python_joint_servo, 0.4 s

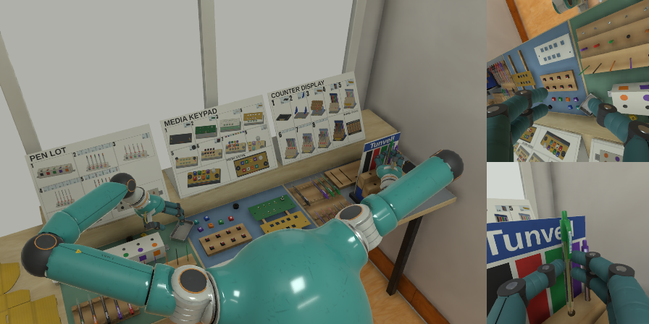R joints 77 109 -120 108 -34 -71 -113, 417 -707 205, 77 -64 2, -64 -77 -2, 6, tips 0 -12 145, 12 11 146, -12 11 146. L joints 109 85 -91 117 125 -56 -65, 421 160 235, 1 -50 -86, 34 82 -47, 50, tips 0 34 145, 12 -33 147, -12 -32 146. Torso joints 461. Base. Camera -542 394 1259, 69 -35 -63, -45 -89 0
right.servo_j([1.339, 1.899, -2.095, 1.883, -0.589, -1.237, -1.971])
right.gripper.move(0.006)
right.move_thumb(0.000, -0.012, 0.145)
right.move_index(0.012, 0.011, 0.146)
right.move_middle(-0.012, 0.011, 0.146)
left.servo_j([1.899, 1.477, -1.585, 2.037, 2.180, -0.983, -1.132])
left.gripper.move(0.050)
left.move_thumb(0.000, 0.034, 0.145)
left.move_index(0.012, -0.033, 0.147)
left.move_middle(-0.012, -0.032, 0.146)
torso.move(0.461)
base.move(0.000, 0.000, 0.000)

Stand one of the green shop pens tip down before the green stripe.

right.servo_j([1.319, 1.868, -2.103, 1.862, -0.589, -1.258, -1.948])
right.gripper.move(0.000)
right.move_thumb(0.000, -0.004, 0.142)
right.move_index(0.012, 0.004, 0.143)
right.move_middle(-0.012, 0.005, 0.144)
left.move_index(0.012, -0.032, 0.146)
left.move_middle(-0.012, -0.033, 0.146)
